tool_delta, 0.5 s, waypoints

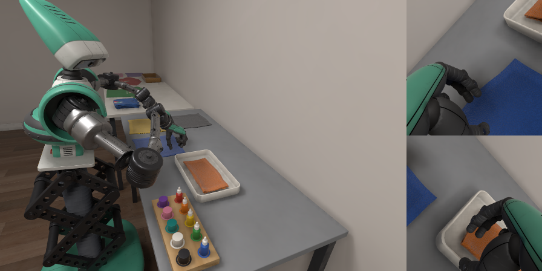R -107 516 965, 0 100 -1, 81 1 58, 36, tips 14 21 124, 24 73 126, 6 73 125, -10 40 66, -21 39 60. L -194 519 1158, 1 100 0, -98 1 -19, 37, tips 14 -21 124, 23 -73 125, 6 -73 125, -10 -40 66, -22 -40 59. Base. Camera 1446, 2 43 90, 100 -5 0

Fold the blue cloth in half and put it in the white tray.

R620489523500500499500t501499500i500501500m500500500l499500500 L396559522499501499501t500499500i500500500m500500500r500500499l500500500 B500500500
